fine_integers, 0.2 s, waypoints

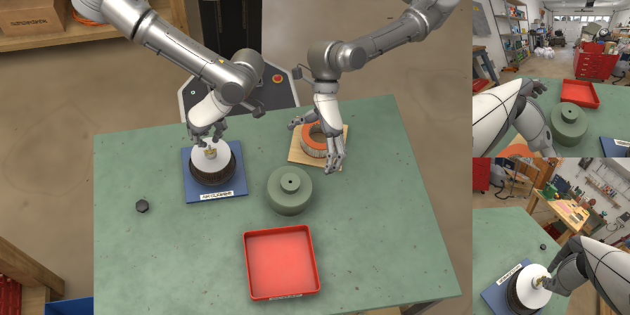R 625 -158 179, 0 0 -100, 23 -97 0, 5, tips 16 35 134, 17 65 135, 7 47 80, -11 44 71. L 675 77 145, 23 -52 -82, -91 -41 0, 104, tips 7 22 126, 25 -133 121, 7 -134 121, -11 -130 120. Base. Camera 1233 -157 1236, -46 5 -89, 17 98 -4
62506,-15808,17863,-31197,-3584,1,511,1596,3500,13446,1689,6521,13544,710,4741,7995,-1083,4375,7097,67451,7672,14476,22828,-14787,7150,10370,740,2219,12635,2500,-13255,12084,699,-13352,12063,-1087,-13020,11980,0,0,0

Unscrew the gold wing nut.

62538,-15831,17875,-31161,-3840,-3,489,1566,3474,13496,1633,6551,13573,707,4732,7895,-1084,4374,7106,67473,7640,14456,22908,-14722,7128,10370,630,3247,11887,2496,-13468,11889,694,-13510,11979,-1152,-13487,11614,10,9,2
